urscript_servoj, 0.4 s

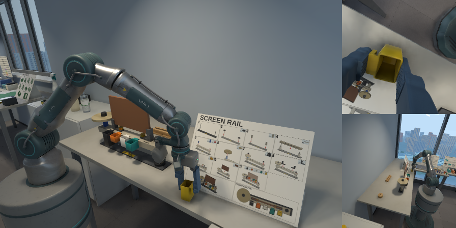R joints 50 40 88 0 53 -75, 424 -472 51, 0 0 -100, -42 91 0, 47. Torso joints 63. Base. Camera 5 -1028 588, 54 77 -34, 80 -59 -7
servoj([0.8751, 0.6921, 1.5286, 0.0020, 0.9194, -1.3115])
rq_move(122)
set_torso([0.063])
set_base([0.000, 0.000, 0.0000])

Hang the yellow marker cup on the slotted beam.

servoj([0.8261, 0.5289, 1.7629, 0.0012, 0.8424, -1.6465])
rq_move(133)
